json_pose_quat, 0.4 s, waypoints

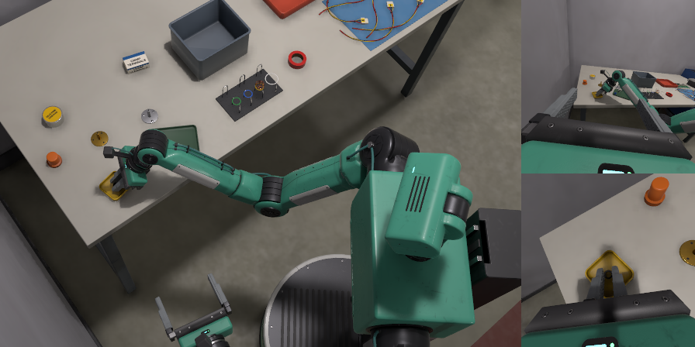R 762 -261 22, 54 18 -82, 33 -94 1, 15. L 524 97 307, 47 -87 -14, -88 -48 -1, 110. Camera 450 397 1596, -5 -42 -91, -100 -4 8
{"right": {"position": [0.762, -0.261, 0.022], "rotation": [0.046, -0.941, -0.161, -0.294], "gripper": 0.015}, "left": {"position": [0.524, 0.097, 0.307], "rotation": [0.333, 0.646, -0.389, 0.566], "gripper": 0.110}}

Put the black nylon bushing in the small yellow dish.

{"right": {"position": [0.762, -0.261, 0.021], "rotation": [0.046, -0.941, -0.161, -0.293], "gripper": 0.025}}
